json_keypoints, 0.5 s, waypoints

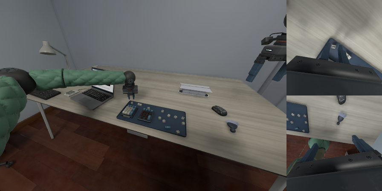R 491 -531 1091, 0 0 -100, 0 -100 0, 110. L 817 48 808, 29 0 -96, -1 -100 0, 26. Camera 149 -9 1240, 85 -5 -53, -6 -100 0
{"right": {"points": [490.8, -531.3, 1211.1, 490.5, -466.1, 1091.2, 490.6, -596.1, 1090.9]}, "left": {"points": [782.2, 48.4, 923.1, 817.2, 25.4, 808.4, 817.5, 70.9, 808.4]}}

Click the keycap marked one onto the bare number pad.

{"right": {"points": [490.9, -531.2, 1211.0, 490.6, -466.0, 1091.1, 490.7, -596.0, 1090.9]}, "left": {"points": [783.3, 47.6, 892.8, 818.2, 24.5, 778.0, 818.5, 70.1, 778.0]}}
